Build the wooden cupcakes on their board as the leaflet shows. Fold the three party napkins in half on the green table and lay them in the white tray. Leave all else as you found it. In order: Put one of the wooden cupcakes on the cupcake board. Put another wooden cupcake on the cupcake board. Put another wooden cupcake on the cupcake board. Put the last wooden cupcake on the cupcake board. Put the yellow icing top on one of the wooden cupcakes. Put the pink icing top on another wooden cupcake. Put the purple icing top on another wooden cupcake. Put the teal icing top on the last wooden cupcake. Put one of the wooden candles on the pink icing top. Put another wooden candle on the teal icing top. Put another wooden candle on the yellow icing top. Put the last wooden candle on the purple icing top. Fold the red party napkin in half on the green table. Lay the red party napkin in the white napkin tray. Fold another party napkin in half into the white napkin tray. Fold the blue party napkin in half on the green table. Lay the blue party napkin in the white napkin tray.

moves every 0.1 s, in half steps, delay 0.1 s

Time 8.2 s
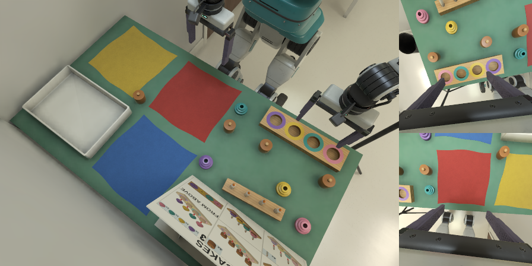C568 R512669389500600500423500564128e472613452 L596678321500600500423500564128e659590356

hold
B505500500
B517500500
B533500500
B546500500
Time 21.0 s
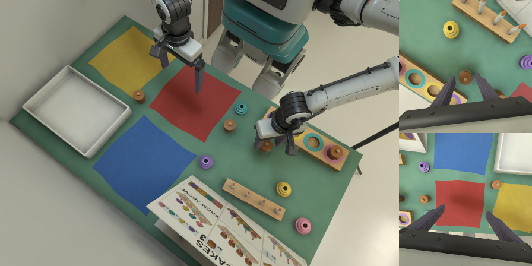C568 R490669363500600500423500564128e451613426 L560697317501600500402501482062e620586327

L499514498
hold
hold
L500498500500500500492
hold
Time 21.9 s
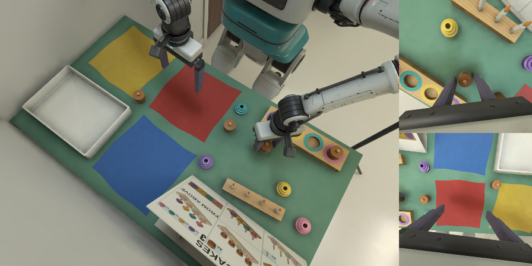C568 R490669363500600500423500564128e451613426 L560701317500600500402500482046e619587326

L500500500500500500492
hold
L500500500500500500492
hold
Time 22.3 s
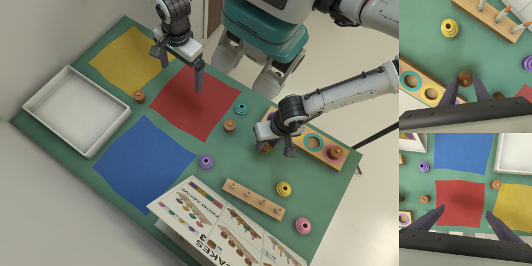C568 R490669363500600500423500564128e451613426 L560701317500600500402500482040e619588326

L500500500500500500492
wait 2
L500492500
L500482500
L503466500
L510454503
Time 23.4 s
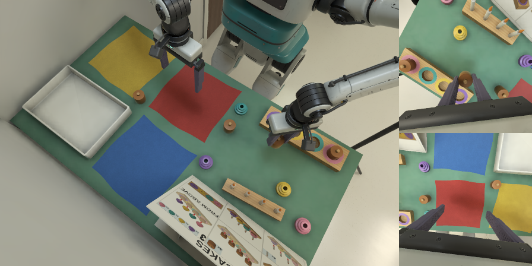C568 R490669363500600500423500564128e451613426 L569689317499600500402499482040e631585331

L588496505
L589500507
L587506508e577528549
L582510507e553496555
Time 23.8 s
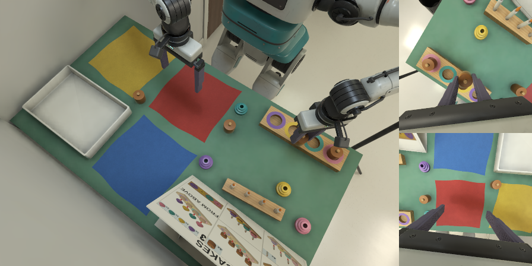C568 R490669363500600500423500564128e451613426 L585688319499600500402499482040e653593339

L571514506e533480548
L555520505
L532520503
L514516499
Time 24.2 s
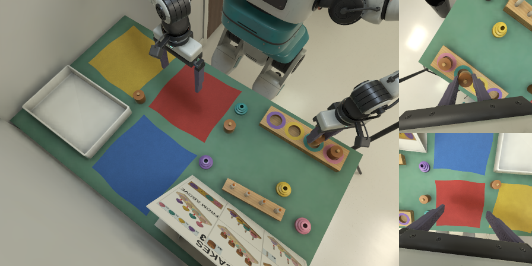C568 R490669363500600500423500564128e451613426 L601692320500600500402500482040e661591349

L504510499
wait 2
L500498500
L500500500
L500504500
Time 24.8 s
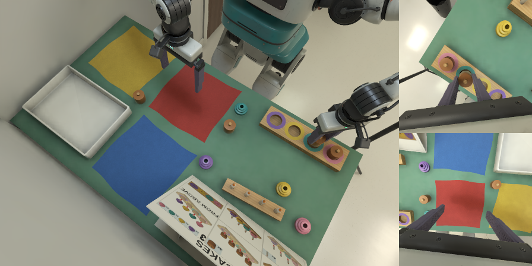C568 R490669363500600500423500564128e451613426 L602693320500600500402500482040e662591349

L500508500500502500500
L500510500
L499510498
L499510498
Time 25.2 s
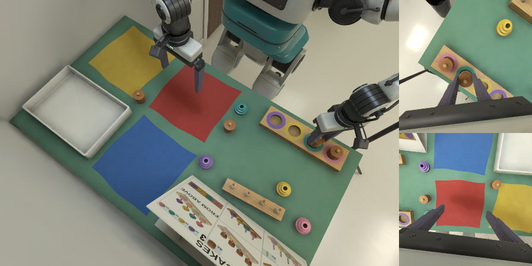C568 R490669363500600500423500564128e451613426 L602695320500600500401500483040e662592349

L500508500
L500508500
L500508500
L500510500
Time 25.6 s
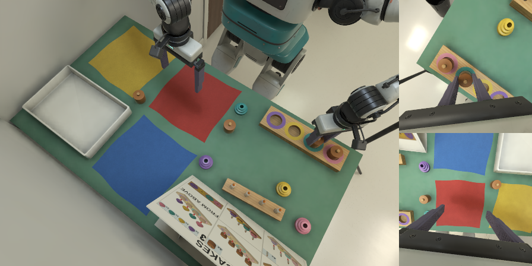C568 R490669363500600500423500564128e451613426 L602697320500600500402500483040e661593348

L500510500
L500508500
L500508500
hold
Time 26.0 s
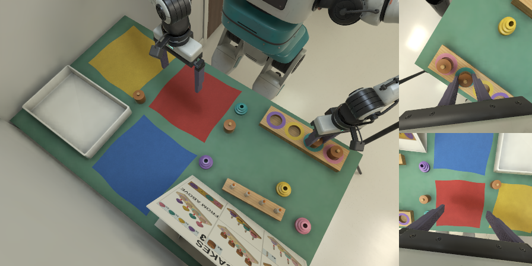C568 R490669363500600500423500564128e451613426 L602699320500600500401500483040e661595347

L500500500
hold
hold
hold
hold
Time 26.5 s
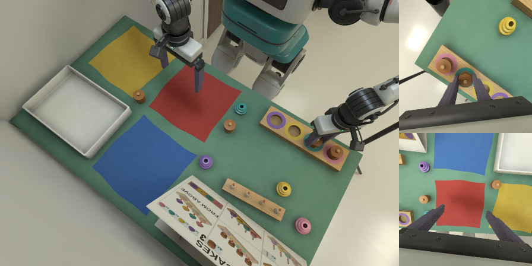C568 R490669363500600500423500564128e451613426 L601699320500600500401500483040e661595347

hold
L500500500500500500522
hold
hold
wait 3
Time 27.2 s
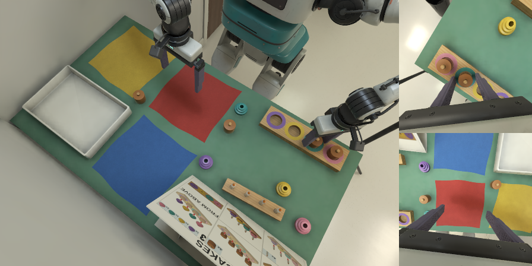C568 R490669363500600500423500564128e451613426 L601699320500600500401500483062e661595347

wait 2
R497500500500500500460 L500496500
R493502501498502501460 L501492502
R486506501497504502460 L500482500
R478508502497504505500 L498474501
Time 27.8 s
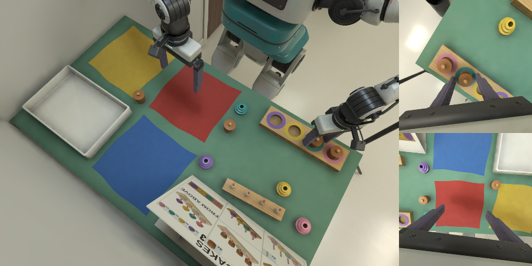C568 R489669363499600499424500565116e450613426 L602697320500600500402500483062e661594347

R472510499495506506460 L496464501
R464512500493508508476 L491458502
R458514502492510509500 L478458504
R456516502492510509500 L461464508
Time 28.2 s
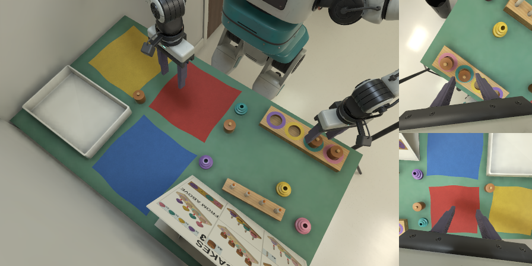C568 R482671363494600495427499569064e448614430 L600689320500600500401500483062e662591350

R454516500492510509500 L443478512e480512465
R454516500493510511500 L430488514e460506452
R456518499493510511500 L423494515e443488450
R457518500492510509500 L419496513e426466457
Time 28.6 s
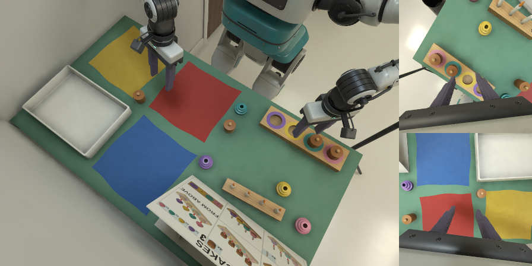C568 R474674363487599491432498573064e445615435 L589685323501600500402501483062e656592343

R456518502490510510500 L415496515500498503500
R456520502491510512500 L415498518
R457520500492510509500 L417498517500500503500
R457520500492510509500 L417500514
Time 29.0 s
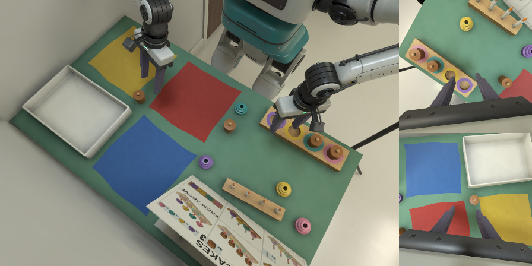C568 R463679363478596485439498579064e443617439 L569684327501600500402501482062e638583335

R460524501492510509500 L417500514e420494476
R462526500493508511500 L418502516e431514470
R466526499493508511500 L418504516e434524470
R470524501492508509500 L417504514e432526475
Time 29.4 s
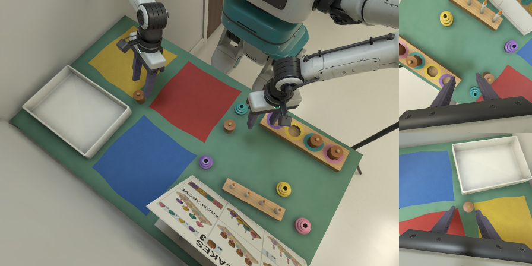C568 R454685363470593481445499583064e441619443 L551684330501600500402501482062e619581329

R477522500493508508500 L420508514e430524481
R486518498495506504500 L425514515e434528483
R492512499497502502500 L443530512e446534483
R494508499498502501500 L464544506e467544480
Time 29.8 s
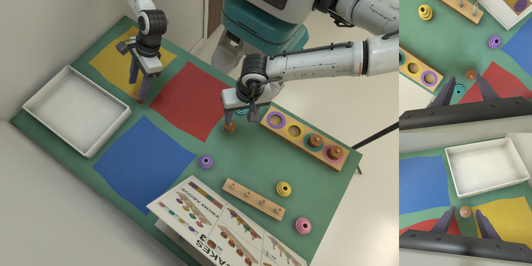C568 R450689363465591479449500586064e440622444 L534687334500600500402500482062e603587325

L482548504e481546482
R500502500 L493546501e490540485
L497538500e496530488
L498528501e498522491
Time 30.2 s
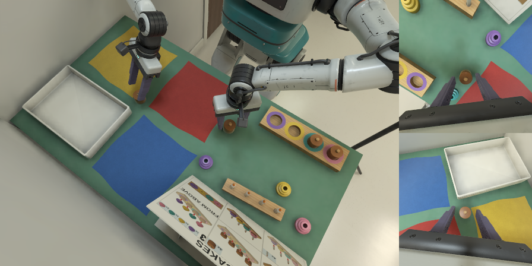C568 R449690363464591479450500586064e440622445 L531696334500600500402500482062e597596321

L498518501
L500512500
hold
hold
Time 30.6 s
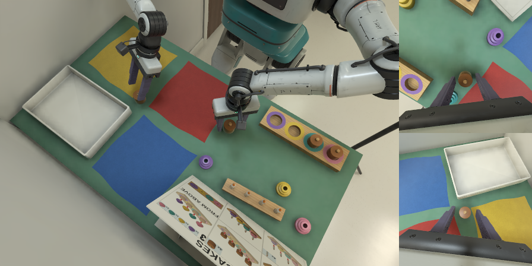C568 R449690363464591479450500586064e440622445 L531701334500600500402500482062e596599320

L500500500
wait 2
R500504500
R500512500500500503500
R500522500
R500530500
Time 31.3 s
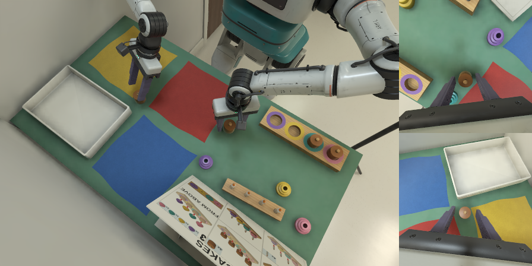C568 R449691363463591479450500586064e440623445 L531701334500600500402500482062e596599320

R500532500
R501532502
R501526502
R500516500
